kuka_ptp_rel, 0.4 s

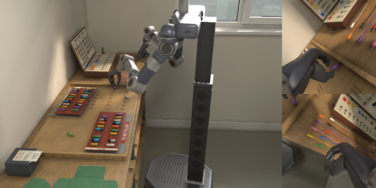R joints 71 26 -42 109 26 -115 -16, 343 -379 134, -43 0 -90, 90 0 -43, 20, tips 15 30 124, 24 64 125, 6 64 125, -10 40 66, -21 39 59. L joints 2 38 -63 79 7 -71 48, 500 -76 55, 0 0 -100, -96 27 0, 20, tips 15 -29 125, 24 -64 126, 6 -64 125, -10 -40 66, -21 -39 59. Torso joints 682. Base. Camera -183 1812 965, 23 -87 -44, -97 -25 -1

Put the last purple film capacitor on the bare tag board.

R: GRIP(19.8)
L: PTP_REL {A1 -0.85, A2 0.45, A3 0.32, A4 -1.09, A5 0.14, A6 0.46, A7 0.27}
L: GRIP(19.6)
